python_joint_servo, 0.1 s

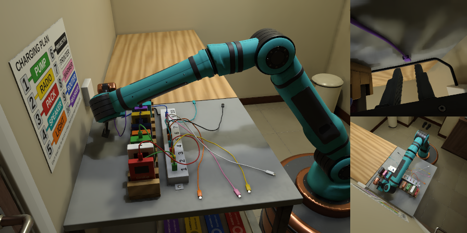R joints 1 32 79 -57 75 105, 956 -192 836, 5 -81 -59, 100 6 0, 22. Base. Camera 774 774 1399, -6 -85 -53, -99 10 -4
arm.servo_j([0.013, 0.552, 1.377, -0.995, 1.301, 1.832])
arm.gripper.move(0.022)
base.move(0.000, 0.000, 0.000)

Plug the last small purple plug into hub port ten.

arm.servo_j([0.025, 0.562, 1.394, -1.004, 1.276, 1.848])
